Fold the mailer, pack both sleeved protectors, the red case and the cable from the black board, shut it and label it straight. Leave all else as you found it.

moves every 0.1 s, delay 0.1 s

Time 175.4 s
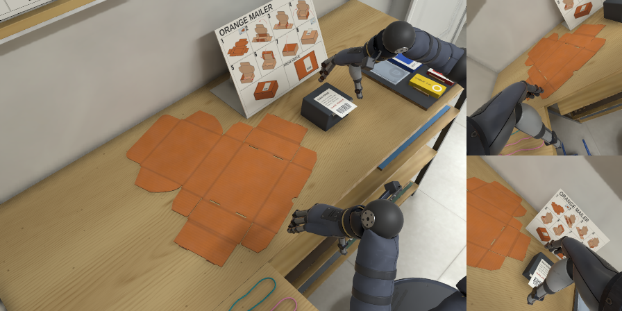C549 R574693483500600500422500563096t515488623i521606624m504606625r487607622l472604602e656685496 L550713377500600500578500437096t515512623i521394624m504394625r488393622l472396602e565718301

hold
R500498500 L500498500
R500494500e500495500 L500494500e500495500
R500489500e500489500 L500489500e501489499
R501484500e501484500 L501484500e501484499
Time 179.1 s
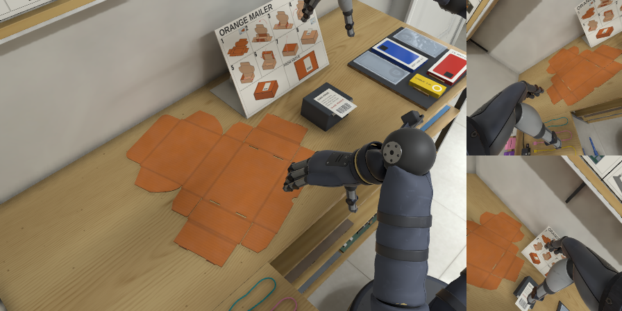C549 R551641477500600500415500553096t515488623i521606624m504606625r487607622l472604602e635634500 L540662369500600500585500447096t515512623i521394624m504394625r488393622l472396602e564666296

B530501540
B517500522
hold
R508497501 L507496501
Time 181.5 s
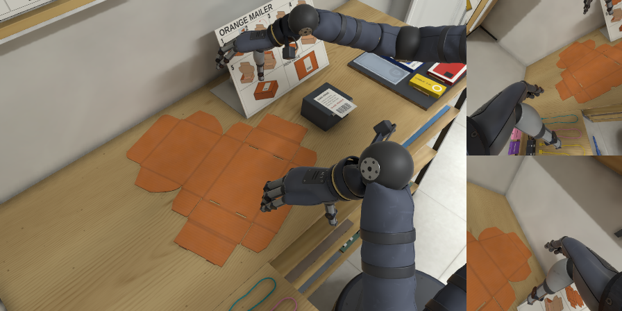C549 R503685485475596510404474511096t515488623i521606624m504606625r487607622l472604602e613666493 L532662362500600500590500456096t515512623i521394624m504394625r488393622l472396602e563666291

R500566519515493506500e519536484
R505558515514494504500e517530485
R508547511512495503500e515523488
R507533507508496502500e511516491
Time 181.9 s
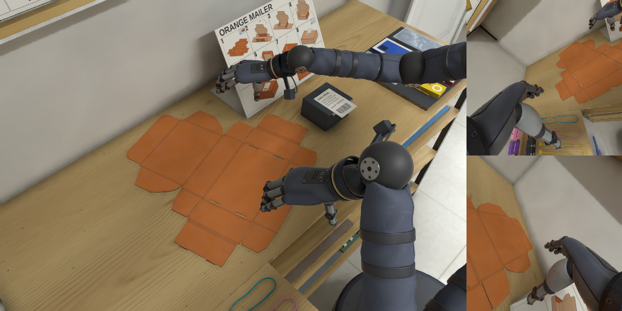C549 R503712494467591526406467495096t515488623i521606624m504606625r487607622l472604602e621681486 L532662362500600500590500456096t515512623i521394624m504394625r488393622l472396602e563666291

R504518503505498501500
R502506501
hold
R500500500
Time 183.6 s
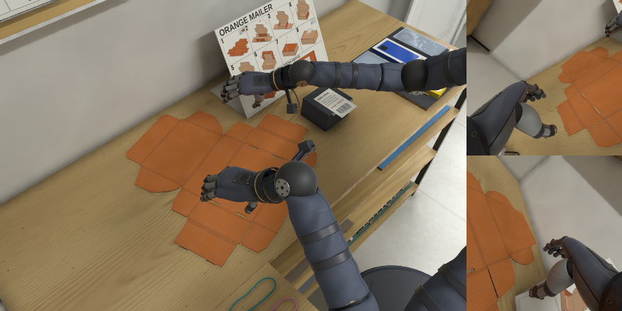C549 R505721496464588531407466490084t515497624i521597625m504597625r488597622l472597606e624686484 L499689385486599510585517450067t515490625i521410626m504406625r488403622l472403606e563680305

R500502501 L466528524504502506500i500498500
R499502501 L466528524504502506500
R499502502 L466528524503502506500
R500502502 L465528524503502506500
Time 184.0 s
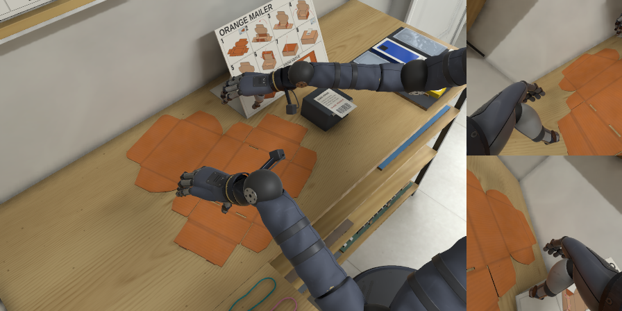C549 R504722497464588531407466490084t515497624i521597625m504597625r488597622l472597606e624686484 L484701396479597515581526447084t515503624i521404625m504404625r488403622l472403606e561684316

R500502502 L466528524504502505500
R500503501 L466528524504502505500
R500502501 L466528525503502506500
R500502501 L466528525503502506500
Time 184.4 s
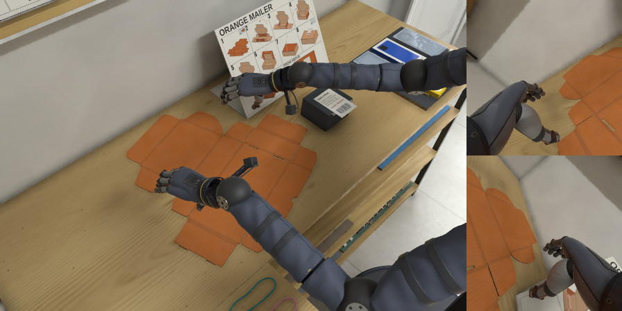C549 R504723498464588531407466490084t515497624i521597625m504597625r488597622l472597606e623685483 L468713406473594520577533446084t515503624i521404625m504404625r488403622l472403606e558685329

R500502501 L469526522503502505500
L481515512
R500500500 L494504503501500502500
hold
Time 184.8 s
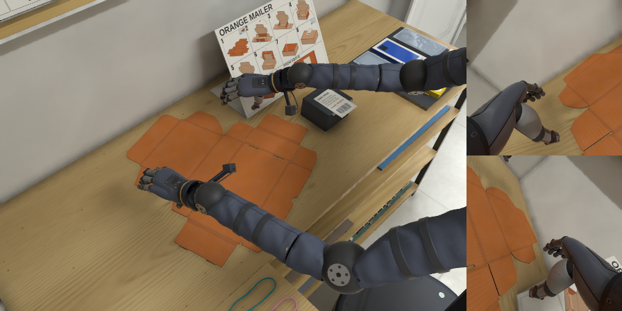C549 R504724498464588531407466490084t515497624i521597625m504597625r488597622l472597606e623685483 L456724415468592524573540445084t515503624i521404625m504404625r488403622l472403606e553680343

hold
hold
hold
L499500501
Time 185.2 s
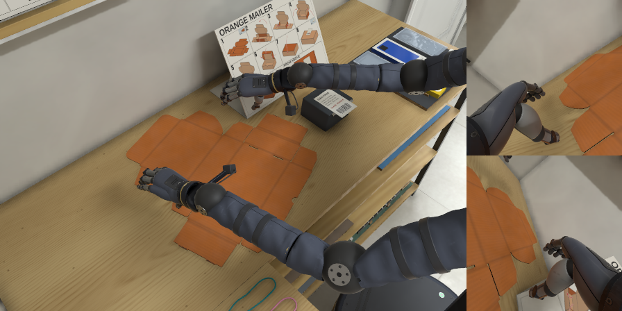C549 R504724498464588531407466490084t515497624i521597625m504597625r488597622l472597606e623685483 L456723414467591524573541445084t515503624i521404625m504404625r488403622l472403606e553681343

hold
hold
hold
hold
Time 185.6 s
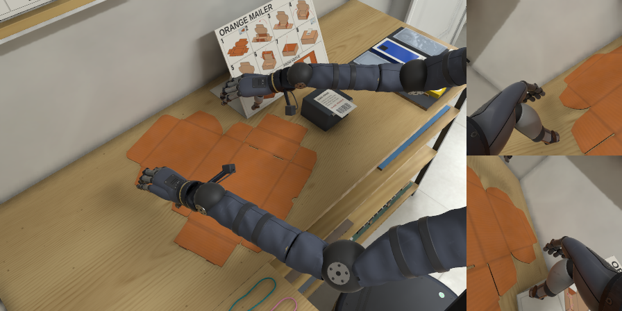C549 R504724498464588531407466490084t515497624i521597625m504597625r488597622l472597606e623685483 L456723415467591524573541445084t515503624i521404625m504404625r488403622l472403606e553680343

R500513500 L500513501
R500525501 L500525501
R499531500 L500530501
R499528500 L500528501
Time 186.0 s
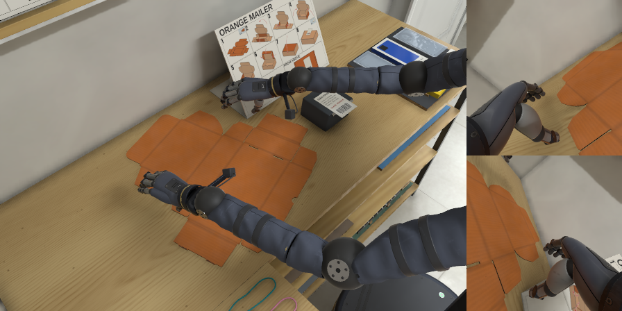C549 R504730498465588531407466490084t515497624i521597625m504597625r488597622l472597606e623686482 L456729415468591524573541445084t515503624i521404625m504404625r488403622l472403606e553680345

R500520500 L500520500
R500510499 L501510499
R501506499 L501506499
R501505499 L501506500
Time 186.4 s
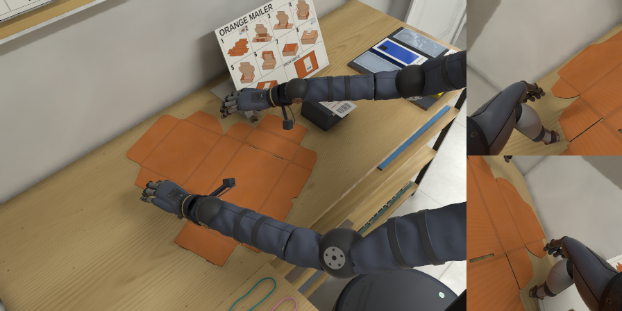C549 R504739498464588531407466490084t515497624i521597625m504597625r488597622l472597606e621686479 L456738415467591525573541445084t515503624i521404625m504404625r488403622l472403606e552679349

R500504500 L500503501
hold
R500501500
hold
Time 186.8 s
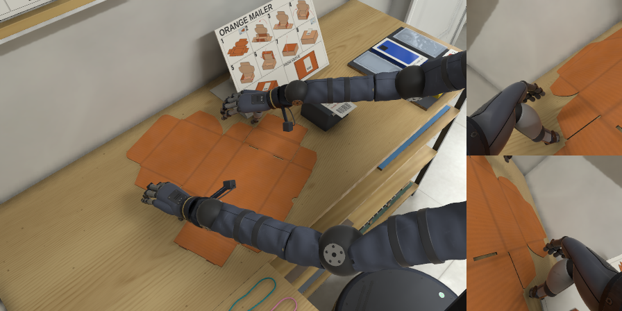C549 R504740498465588531407466490084t515497624i521597625m504597625r488597622l472597606e620686478 L456739415467591524573541445084t515503624i521404625m504404625r488403622l472403606e552679350

L500501500t499500500
R500502500
L500502500t499500501
R500503500 L500503500
hold
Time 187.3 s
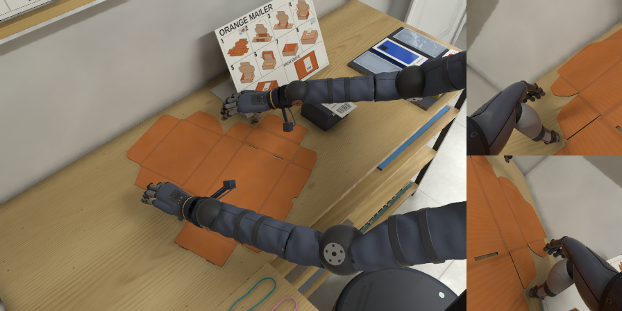C549 R504740498465588531407466490084t514498624i521597625m504597625r488597622l472597606e620687478 L456739415467591525573541445084t515503625i521404625m504404625r488403622l472403606e552679350

hold
R499502501499500500500
Rt502499500 Lt499500499
hold
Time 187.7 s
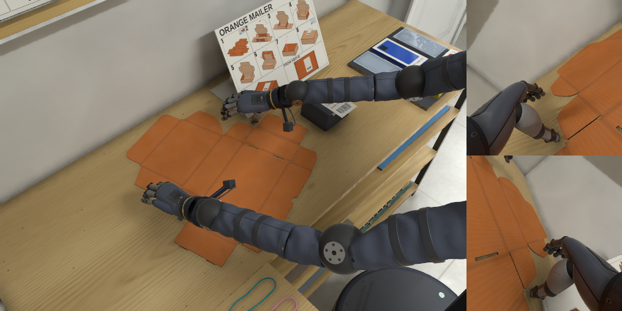C549 R504740498465589530406466490084t514498624i521597625m504597625r488597622l472597606e620686478 L456739415468591524573541445084t515503625i521404625m504404625r488403622l472403606e552678351

R500502500t502499500 L501503500
R501502498 L504503501
R502502495t503499500 L507502501
R503501493 L508501501
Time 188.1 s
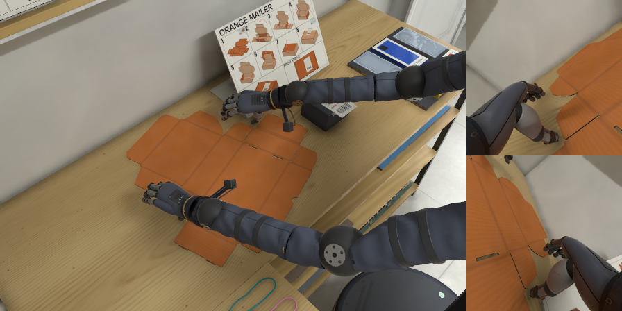C549 R504740497465588530406466490084t513498624i521597625m504597625r488597622l472597606e620687478 L457739415468591524573540445083t513501624i521404625m504404625r488403622l472403606e552679350

R504501493500500500500t504498500 L508501500
R507501492 L508501498500501500500
R511501492500501500500 L508501495t502502500
R515501490500502500500t503498500 L509501493500502500500
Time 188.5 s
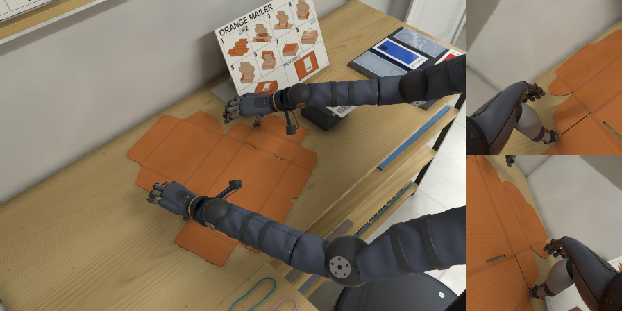C549 R506740494465588531406466490084t515498625i521597625m504597625r488597622l472597606e623689477 L460739415468591525573540445082t514501624i521404625m504404625r488403622l472403606e555683347

R518501488500503500500 L511501493500503500500t501503500
R521502487500503500500 L514501491500503500500t501504500
R523502485499504500500 L516501490500503500500
R527502484499505500500t502497499 L516501490500504500500t501504499
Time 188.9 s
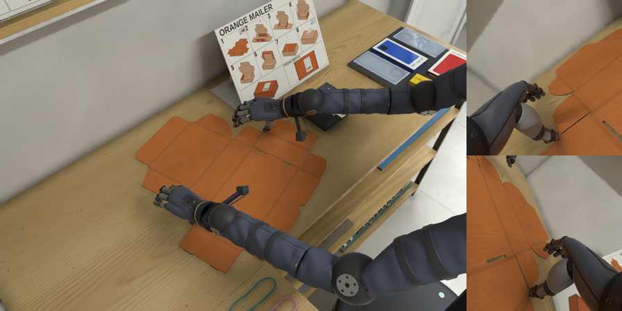C549 R514740489466588532406466494084t515498625i521597625m504597625r488597622l472597606e632696474 L465739412469591526571540442082t515501625i521404625m504404625r488403622l472403606e558686340

R530501484500505500500 L517501492501505500500t501504499
R532502485500505500500e532514492 L519501495501505500500
R534501486500506500500e532512494 L519501497500506500500
R536501488500507500500e532512489 L520502500500507500500e501497482
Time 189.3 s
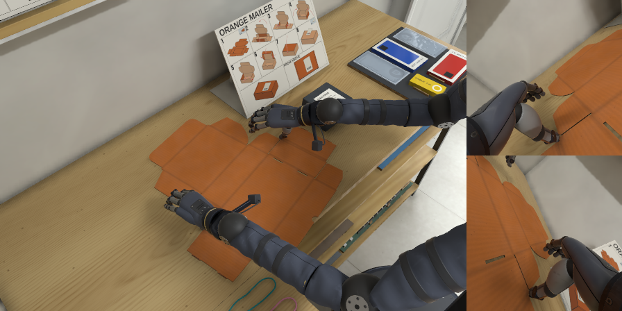C549 R528740482468589534406466501085t516497624i521597625m504597625r488597622l472597606e644703469 L473739409470591528566541437084t515503624i521404625m504404625r488403622l472403606e561689330

R535501488500507500500e532511484 L520502501500506500500e501497484
R533502491500506500500t501498500 L520501502500505499500e505502488
R531502494500505500500 L520501504500504499500e508505492
R527502500500504500500 L519501508500503500500e508506496
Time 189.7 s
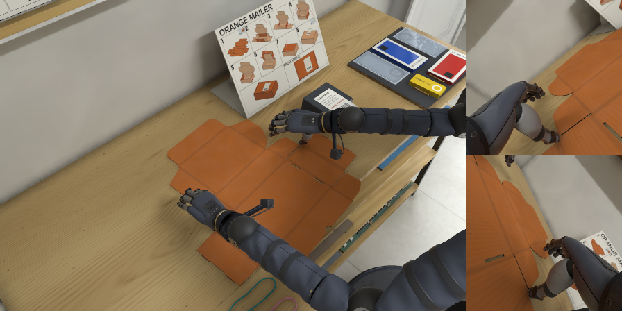C549 R542740478471588537407466509084t516498624i521597625m504597625r488597622l472597606e657708464 L481739409473592530561540432084t515503624i521404625m504404625r488403622l472403606e563689324

R522501505 L518501509500502500500
R516502507t501497500 L515502509501502500500
R512502506 L511502507
R507502504 L506502505
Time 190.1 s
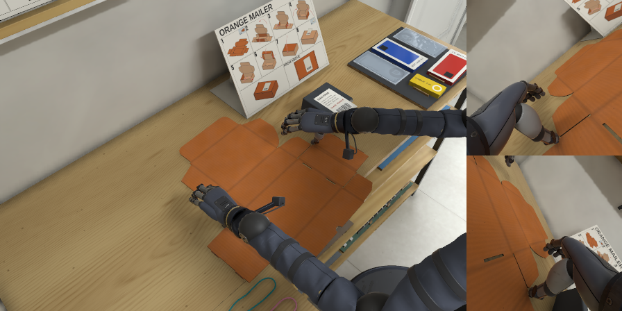C549 R551740479472588537407466512084t516497625i521597625m504597625r488597622l472597606e666708464 L488739413474591531558541430085t513504624i521404625m504404625r488403622l472403606e566691322

Rt500497500 Lt503501500
Rt500497499 L501502501
Lt504501500
Rt499497499
R499502501 L499502501t504500500
R498501500t499497499 L497502500
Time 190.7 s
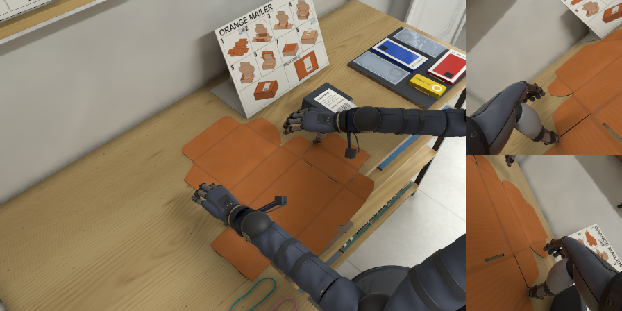C549 R552740480472589537407466512084t516498624i521597625m504597625r488597622l472597606e668708464 L489739413474591531558541430085t514504624i521404625m504404625r488403622l472403606e567692322

R498501501 L498502501t504500500
R502501504 L503502503
R507501507 L508502506500499500500t502499501
R510501509t500499500 L511501508
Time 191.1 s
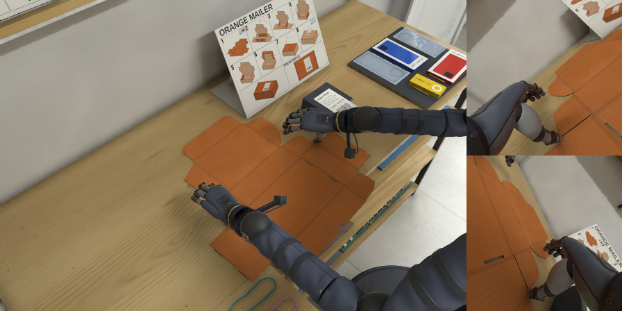C549 R552740480473589537407466512086t515496624i521597625m504597625r488597622l472597606e668708464 L489739414474591531558541430085t516504624i521404625m504404625r488403622l472403606e567692323

R512501510500499500500 L514501509
R512501511500498500500t500500501 L517501507501498500500
R512501509500497500500 L519502503501497500500
R512501505500496500500t501500500 L521502498500496500500
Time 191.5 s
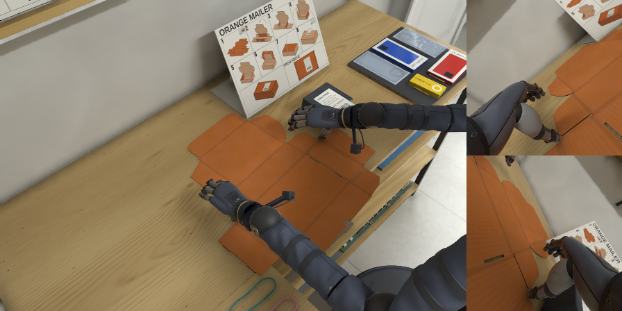C549 R556740484472589537406466510085t515496624i521597625m504597625r488597622l472597606e673707468 L495739416474591531559540430083t515502625i521404625m504404625r488403622l472403606e572696324

R513501501500496500500 L522501493500495500500t502502499
R514501497500497500500 L521501490500496500500
R514501494500498501500 L519501489t502503499
R513501492500498501500t501497500 L517501490500499500500
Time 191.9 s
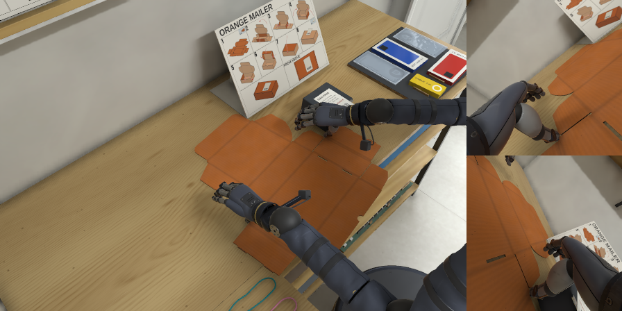C549 R562740485470589536406466506083t514499625i521597625m504597625r488597622l472597606e679704472 L504739414472591529563540434082t516501625i521404625m504404625r488403622l472403606e583702323

R512501493t502496500 L514501492500499500500t501503499
R510501495 L511501494
R507501497 L508501497500499500500t500503500
Rt503496499 L504501499
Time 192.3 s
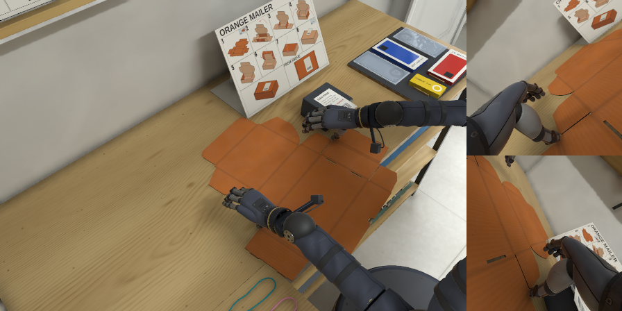C549 R567740482469588535406466504083t514499625i521597625m504597625r488597622l472597606e685704471 L510739410472591529564540435083t516502624i521404625m504404625r488403622l472403606e590704319

R501501500500500500500 Lt500502500
Rt503496499 Lt500503500
hold
R499491499t503495499 L504494500
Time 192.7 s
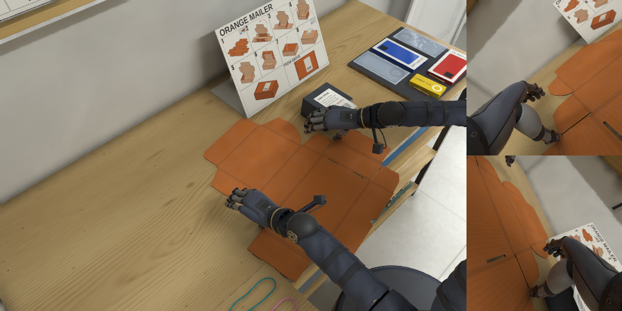C549 R568740482469588535406466503083t514498624i521597625m504597625r488597622l472597606e686704471 L511739410472592528565540435083t515502624i521404625m504404625r488403622l472403606e591704319

R498471498 L512480502499499499500
R496453497t501499500 L524473506499498498500
R497448498499499500500t499503501 L538481508497498496500t500499500
R499456504497495499500t498503501 L546491509496497496500t500498500
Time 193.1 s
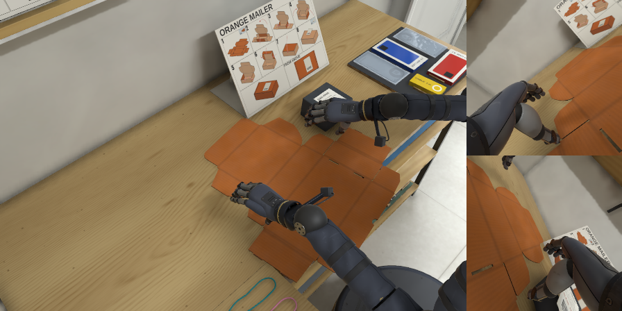C549 R567729481469588535406466504088t517494624i521597625m504597625r488597622l472597606e684703474 L517733411473592527566538436086t515505624i521404625m504404625r488403622l472403606e595705320

R502473515495489499500 L548495510496497496500
R504488523493485498500t499501500 L549496511496497495500
R506498527491484498500 L549495511496497495500e523504508
R506502527491484498500 L548495511496497495500e513502503
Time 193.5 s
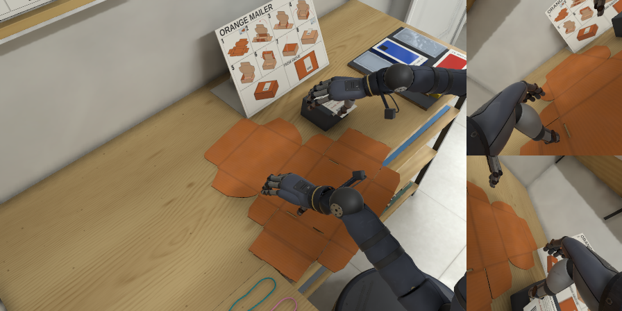C549 R567716485467591525406468492085t515497625i521597625m504597625r488597622l472597606e684692492 L538730415478595521571530437084t515503624i521404625m504404625r488403622l472403606e609710325

R505504525491484498500e505443546 L547496509496497495500e504500501
R505504525491486499500e499444540 L544498508496497495500e501500501
R505504526493488499500e497457527 L538501507496498496500e501500503
R505504525494490499500e496477513 L534503508497498496500e499501504
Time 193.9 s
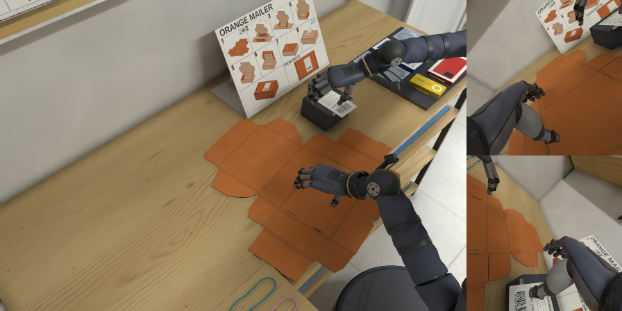C549 R570717495466594505409468474085t515497624i521597625m504597625r488597622l472597606e686669511 L558728419484598514576521439084t515503624i521404625m504404625r488403622l472403606e613710326

R504504524493490498500e494496504 L528512506498498496500e498500500
R504504524492487498500e491510497 L517530503498499498500e503499495
R503502519493487500500e489513496 L508536501
R501501509496493501500 L503521500
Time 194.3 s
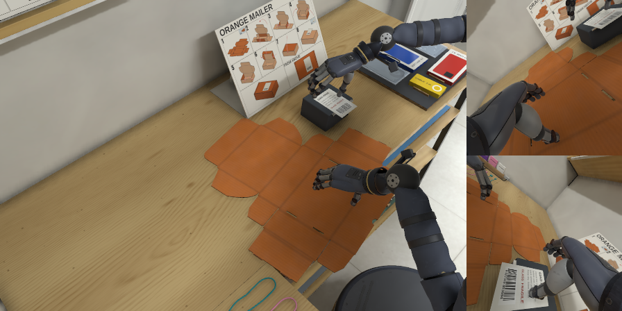C549 R572719506469595490413468462085t515497624i521597625m504597625r488597622l472597606e683666514 L570734422488599510579516441084t515503624i521404625m504404625r488403622l472403606e614710326

R500500502499498500500
hold
hold
hold
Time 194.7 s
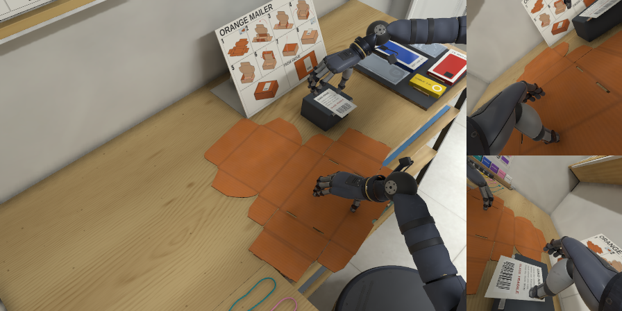C549 R572719508470594484416466458085t515497624i521597625m504597625r488597622l472597606e681668513 L571740422488599510579515440084t515503624i521404625m504404625r488403622l472403606e615710325

Rl500501500
Rt514508502i501507498m500503500r500501500
Rt543532496i502520493m500517499r499508499l500502500
Rt557560480i504532484m500537492r498522495l496508496
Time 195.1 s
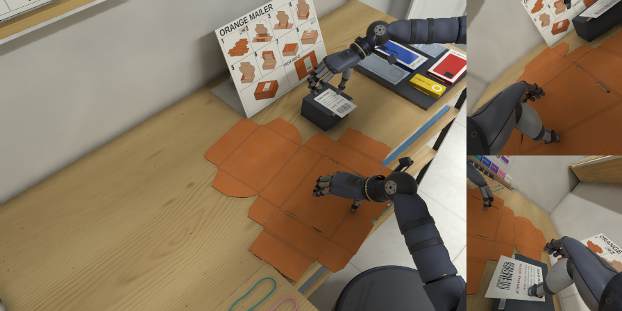C549 R572719508470594484416466458084t523501626i521600624m504598625r488597622l472598606e681668513 L571740422488599510579515440084t515503624i521404625m504404625r488403622l472403606e615710325

Rt540578460i505537476m500545483r497532488l492517488
Rt498578453m500533482r496536480l489523480
Ri502513488m500520485r497520487l492516485
Rt485523484i501505494m500509491r498510492l496508491
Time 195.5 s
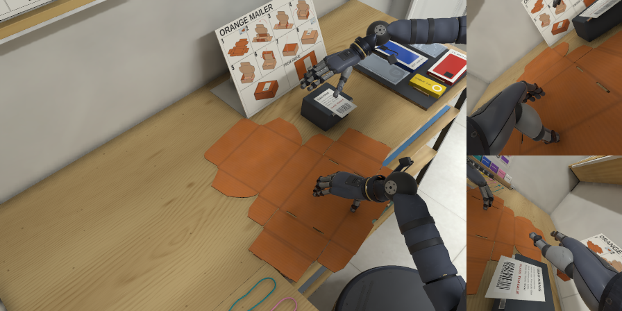C549 R572719508470594484416466458038t570590583i527640601m504646609r484636606l463616593e681667513 L571740422488599510579515440084t515503624i521404625m504404625r488403622l472403606e615710325

Rt492508495r499506493l498503496
R500501500t496502499l499503496
R501508503500498500500 L500504500501500501500
R502517506500496500500 L501507499503500502500
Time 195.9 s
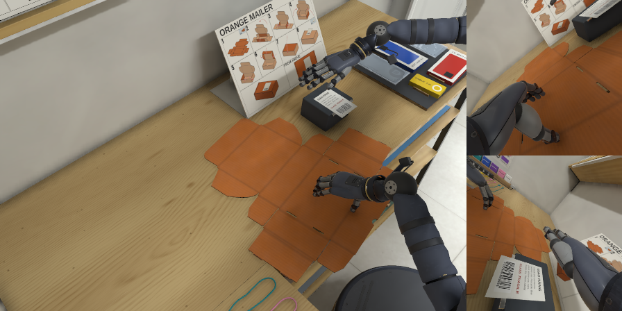C549 R572720508470594484416466457029t556604574i527644597m504653602r482644598l461619590e681668513 L571740422488599510579516440084t515503624i521404625m504404625r488403622l472403606e615710325

R502521507500496500500 L502507498506500506500
R502522508500496500500 L504505496509500511500
R502521508500495500500 L505505495511500513500t500499500
R501521508500495500500 L504505496512501513500
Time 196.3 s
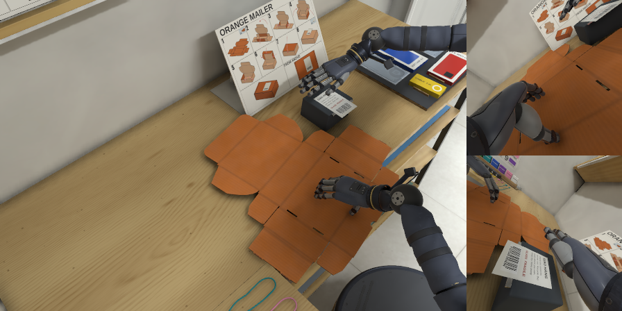C549 R573729512471594482419466452029t555604574i527644596m504653602r482645597l461620589e678673511 L572742421477595520576531443084t515503624i521404625m504404625r488403622l472403606e619709320

R501521508500496500500 L503505497512501513500
R501521508500496500500 L503506497511500513500e524494491
R501513505 L503504498507500508500t499499500e515496496
L502502500503501503500e506498498
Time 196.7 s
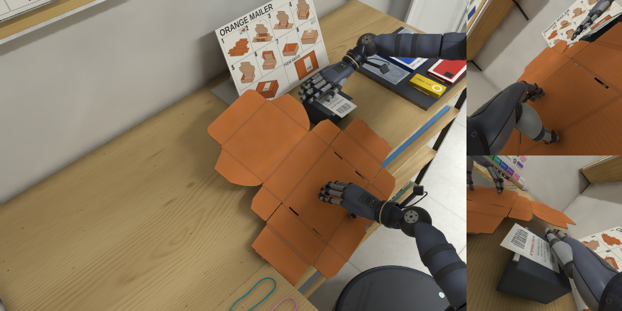C549 R574738515472594480423465447029t555604574i527644597m504653602r482645597l461620589e672678508 L573744420460585534568552449084t516503624i521404625m504404625r488403622l472403606e629706314

Lt499499500
R500500500
R499501500
R488502494501498499500 L499500500
R476503487502496498500
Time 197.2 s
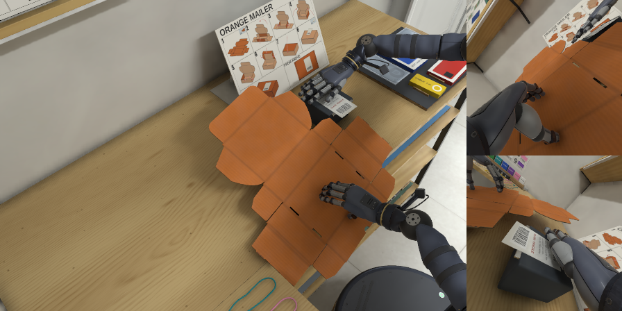C549 R574738515472594480423466447029t555604574i527644596m504653602r482645597l461620589e671678508 L573744421460584536567554449084t515503624i521404625m504404625r488403622l472403606e630706313

R469503483502496497500
R468503482502496497500
R469503483503496497500
R470504484503497497500
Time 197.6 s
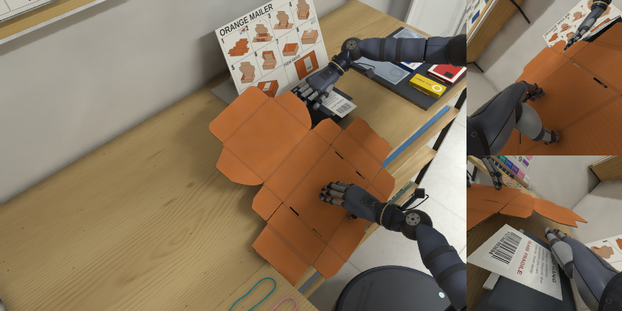C549 R562740508477595481425470441029t555604574i527644596m504653602r482645597l461620589e659680506 L573744420460584536567554449084t515503624i521404625m504404625r488403622l472403606e630706313

R470506484502497498500e467499493 Lt500499501
R471508484502496498500
R473509485502497498500
R475510486502497498500
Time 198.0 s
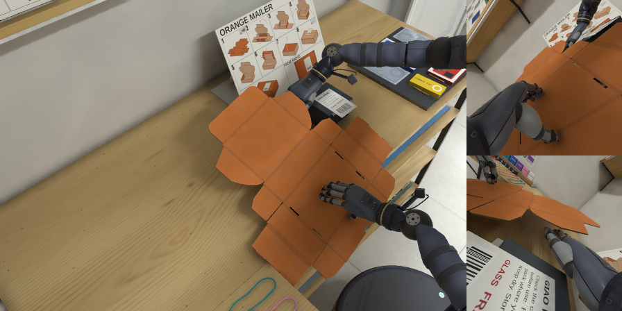C549 R549743501482597483427475436030t555604574i527644596m504653602r482645597l461620589e644680502 L573744420460584536567554449084t515503625i521404625m504404625r488403622l472403606e630705313

R485507492
R495502497
Lt500500499
hold
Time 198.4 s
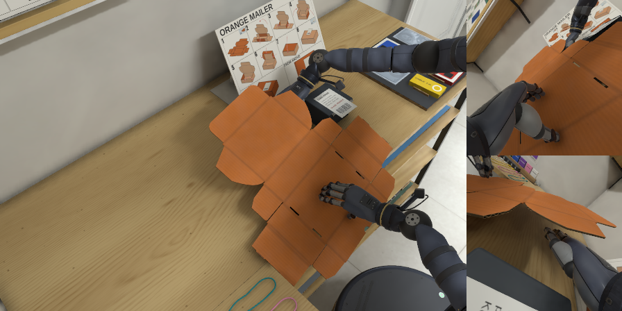C549 R543746497484598485428478434030t555604574i527644596m504653602r482645597l461620589e636680498 L573744420460584536567554449084t515503625i521404625m504404625r488403622l472403606e630706313

hold
hold
R500495498496500504500 L499500501496499495500
R501490496492500509500 L498500501491499490500
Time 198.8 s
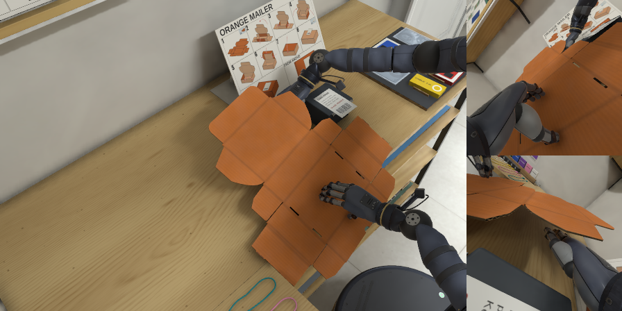C549 R543746497484597485428478434030t555604574i527644596m504653602r482645597l461620588e636680498 L573744420460584536567554449084t515503624i521404625m504404625r488403622l472403606e630706313

R502488495491500510500 L499500502489500488500
R503489495491500510500l499502497 L499500503488500488500
R503489495493499507500 L498499503489500487500
R504490494496497504500 L497499503489500487500
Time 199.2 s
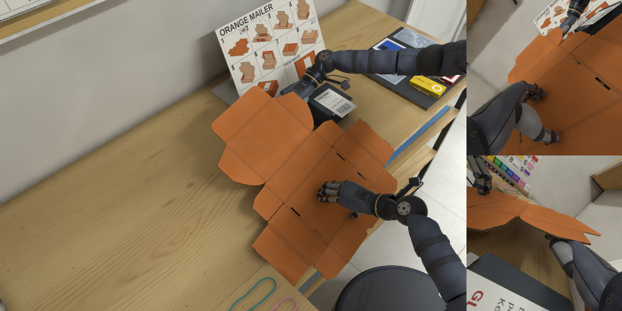C549 R543741495471592473433460438030t555604574i527644596m504653602r482645597l461620588e640684497 L573744421474594522575534443084t515503624i521404625m504404625r488403622l472403606e624708318

R504492494497497503500 L497501503488500487500
R505495495497497503500t502500500 L497502503488500487500e474505521
R505496496497497503500 L496504503488500486500e466503520
R504496496497497502500t503500499 L496506502487500485500e464501522
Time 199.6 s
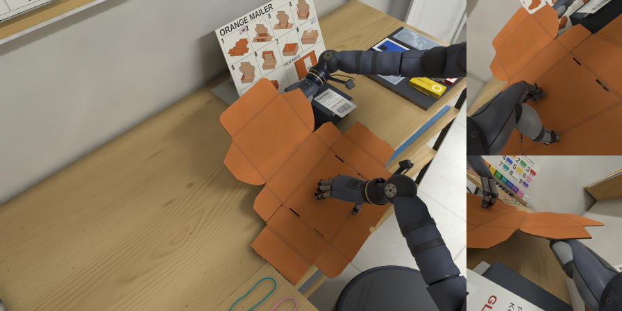C549 R545737492467588467438453437029t553604575i527644596m504653602r482645597l460620589e643685497 L572742421492599507579511440084t515503624i520404625m504404625r488403622l472403606e615710326

R503498495497497502500 L496507502487500485500e465499523
R505499494496497503500t502500498 L497507502487500486500i501499500e468497522
R511493488494496505500t503500498 L498506500491500491500m501499501e481497514
R518485482493495507500t503500498 Li501499501e493499506
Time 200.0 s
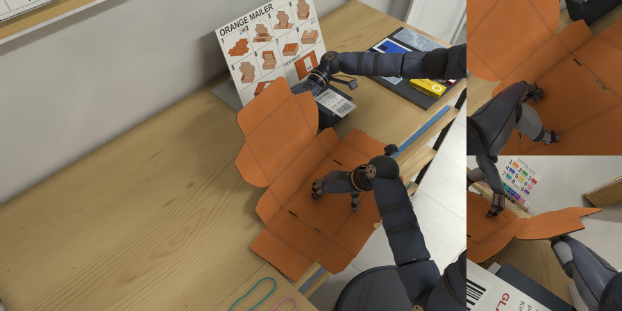C549 R547736490465585461442448437029t554604575i527644596m504653602r482645597l460620589e644686497 L571742422511599491579486440084t515503624i521404625m504404624r488403622l472403606e600710334

R526480478495496505500 Lm500498502
R532478475498497502500t504499498e544500509 Li500498500
R534480473 Lm500498501
R536484472 Li500498499
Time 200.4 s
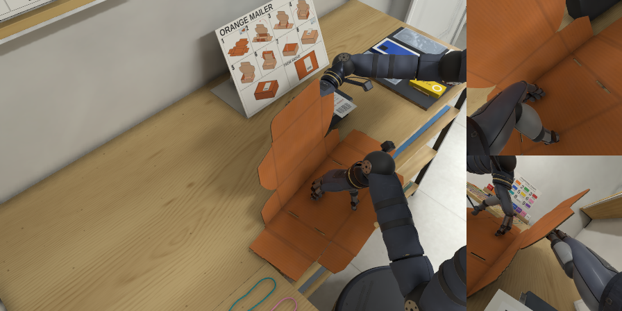C549 R557728480462580454449440438029t554605574i527644596m504653602r482645597l460620589e659688499 L571742422512599490578484440084t515503624i521404626m504404625r488403622l472403606e599709335

R537489471t502500499 L501508498
R532495474t503499500
R504502496
R475507520t502499501e471504500 Li500501500
